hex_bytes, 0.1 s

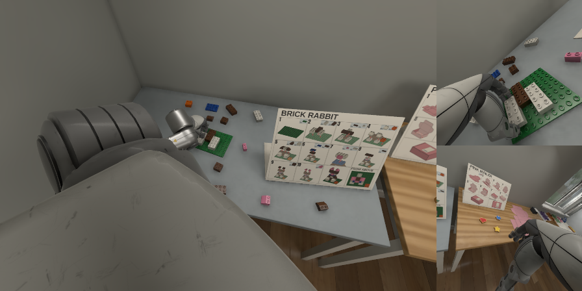R 658 412 -76, 0 100 0, 83 0 56, 104, tips 9 -10 133, 25 112 135, 7 113 135, -11 113 131. L -82 735 566, 0 100 -1, -38 -1 -92, 57, tips 13 -14 134, 25 -87 135, 7 -87 135, -11 -47 60. Base. Head 55 55. Camera 767, 0 82 57, 100 0 0

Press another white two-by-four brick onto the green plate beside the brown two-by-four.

8008008008008008000008008008008008008008008008008008008007FB80381D80080080098680080080080D7FE80A800800800800800800800800800800800
